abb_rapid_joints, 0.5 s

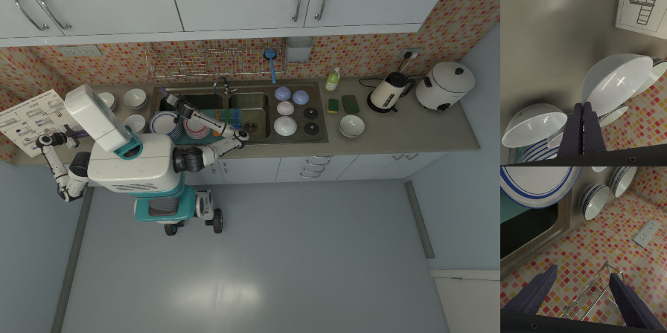R joints 46 43 -52 128 26 -55 101, 543 -45 250, 77 53 -35, -4 59 81, 90. L joints -16 38 45 104 86 -86 -84, 405 455 104, 61 -47 -64, 78 50 37, 4. Torso joints 366. Base. Camera -401 -489 1350, 39 0 -92, -4 -100 -2
T_ROB_R: MoveAbsJ [46.5,42.8,-51.7,128.1,25.9,-55.2,101.1], vmax, fine, tool0;
T_ROB_R: g_MoveTo 89.5;
T_ROB_L: MoveAbsJ [-15.7,38.4,45.0,103.6,85.8,-86.5,-83.9], vmax, fine, tool0;
T_ROB_L: g_MoveTo 3.5;
Set_torso [366.2];
Set_base [0.0,0.0,0.0];

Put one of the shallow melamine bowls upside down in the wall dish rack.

T_ROB_R: MoveAbsJ [38.9,19.9,-50.5,114.6,10.8,-42.2,113.7], vmax, fine, tool0;
T_ROB_R: g_MoveTo 77.1;
T_ROB_L: MoveAbsJ [-8.0,43.5,40.4,112.4,88.0,-87.1,-46.2], vmax, fine, tool0;
T_ROB_L: g_MoveTo 0.0;
